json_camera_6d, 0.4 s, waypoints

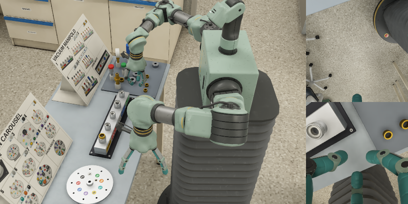R -78 -98 1893, -1 73 68, 96 -19 22, 30, tips 0 -24 147, 20 12 147, -20 12 147. L -32 195 1299, -1 73 68, 0 -68 73, 142, tips 0 82 147, 71 -41 147, -71 -41 147. Base. Camera 2190, 1 -73 -68
{"right": {"position": [-0.078, -0.098, 1.893], "rotation": [-0.294, -0.651, 0.700, 0.956, -0.190, 0.224], "gripper": 0.030, "thumb": [0.000, -0.024, 0.147], "index": [0.020, 0.012, 0.147], "middle": [-0.020, 0.012, 0.147]}, "left": {"position": [-0.032, 0.195, 1.299], "rotation": [-1.000, -0.008, -0.002, 0.004, -0.683, 0.731], "gripper": 0.142, "thumb": [0.000, 0.082, 0.147], "index": [0.071, -0.041, 0.147], "middle": [-0.071, -0.041, 0.147]}, "base": [0.000, 0.000, 0.000]}

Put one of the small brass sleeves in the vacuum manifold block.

{"right": {"position": [-0.038, -0.135, 1.981], "rotation": [-0.251, -0.663, 0.706, 0.968, -0.163, 0.191], "gripper": 0.031, "thumb": [0.000, -0.024, 0.147], "index": [0.020, 0.012, 0.147], "middle": [-0.020, 0.011, 0.147]}, "left": {"position": [-0.031, 0.195, 1.300], "rotation": [-1.000, -0.008, -0.002, 0.004, -0.681, 0.732], "gripper": 0.142, "thumb": [0.000, 0.082, 0.147], "index": [0.071, -0.041, 0.147], "middle": [-0.071, -0.041, 0.147]}, "base": [0.000, 0.000, 0.000]}
